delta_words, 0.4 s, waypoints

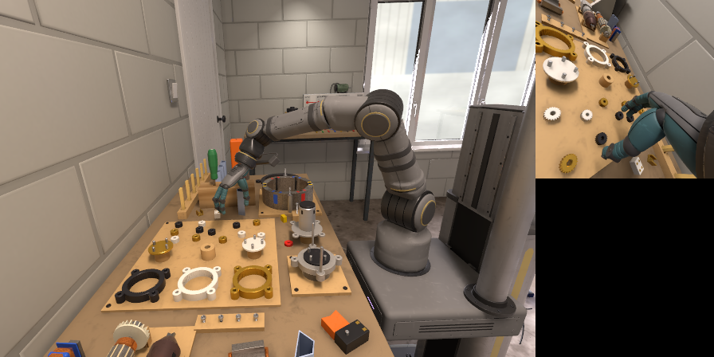R -103 312 673, 1 100 0, -82 1 -58, 64, tips 13 1 105, 20 78 105, 5 78 105. Base. Camera 383, -1 33 94, 100 3 0

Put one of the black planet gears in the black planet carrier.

R left 4 down 19 away 4 tipaway 0 close 1t500500500i500501500m500500500
